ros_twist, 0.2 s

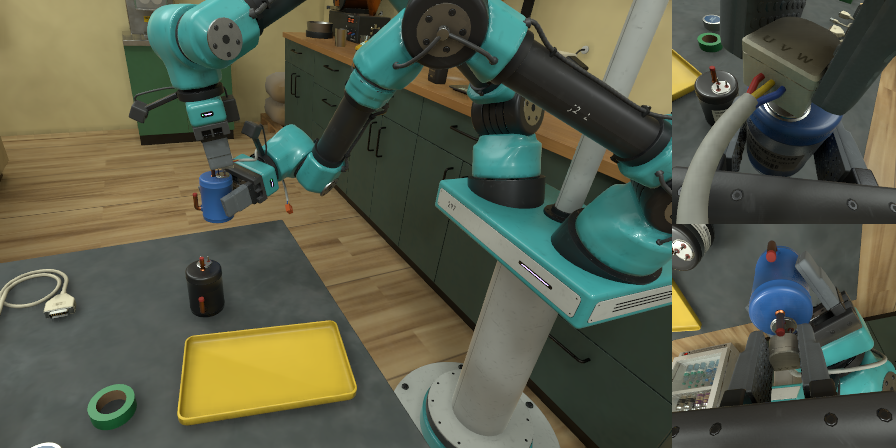R 709 -97 978, -18 1 -98, -1 -100 -1, 25. L 716 -98 899, 84 49 -25, 50 -86 0, 55. Camera 761 582 1243, -32 -80 -50, -94 34 7

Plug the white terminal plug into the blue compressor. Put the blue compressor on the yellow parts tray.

right_twist: {linear: {x: 0.003, y: 0.002, z: -0.016}, angular: {x: 0.00, y: 0.00, z: 0.00}}
right_gripper: {position: 0.000}
left_twist: {linear: {x: 0.000, y: 0.000, z: 0.000}, angular: {x: 0.00, y: 0.00, z: 0.00}}
left_gripper: {position: 0.045}
